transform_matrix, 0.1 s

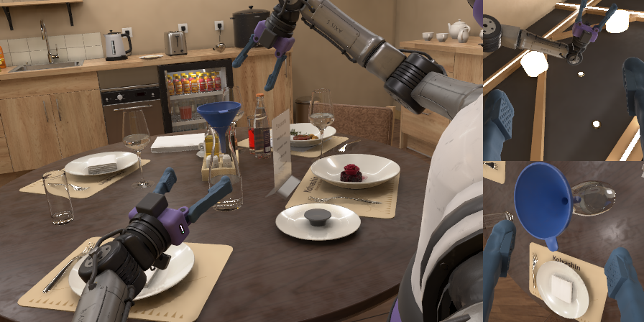R 615 -564 362, 56 1 -83, -82 -4 -56, 83. L 512 -146 248, -4 -95 31, 100 -4 0, 100. Camera 81 443 519, 48 -82 -31, -87 -48 -6
right matrix: 0.041 -0.824 0.565 0.615 -0.999 -0.044 0.008 -0.564 0.019 -0.564 -0.825 0.362; gripper: 0.083
left matrix: -0.014 0.999 -0.042 0.512 -0.305 -0.044 -0.951 -0.146 -0.952 0.000 0.305 0.248; gripper: 0.100

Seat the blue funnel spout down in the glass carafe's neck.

right matrix: 0.039 -0.824 0.566 0.600 -0.999 -0.044 0.005 -0.564 0.021 -0.565 -0.825 0.397; gripper: 0.100
left matrix: -0.014 0.999 -0.044 0.512 -0.305 -0.046 -0.951 -0.146 -0.952 0.000 0.306 0.248
